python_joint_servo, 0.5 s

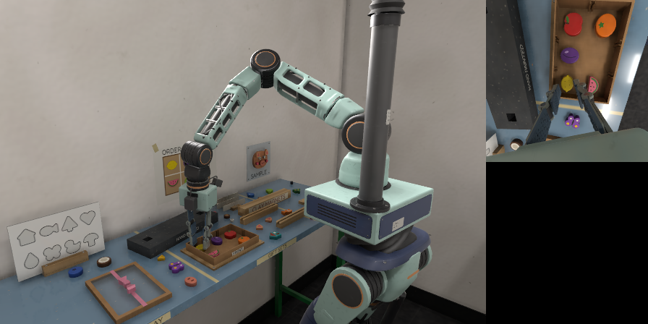R joints -15 58 51 109 -70 51 -13, 337 364 843, 11 -4 -99, -87 -48 -7, 33. Torso joints 399. Base. Camera -496 819 1333, 77 -58 -25, -60 -80 -1
arm.servo_j([-0.263, 1.009, 0.883, 1.895, -1.225, 0.893, -0.226])
arm.gripper.move(0.033)
torso.move(0.399)
base.move(0.000, 0.000, 0.000)

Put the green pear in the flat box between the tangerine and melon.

arm.servo_j([-0.134, 0.909, 0.934, 1.894, -1.149, 1.016, -0.426])
arm.gripper.move(0.048)
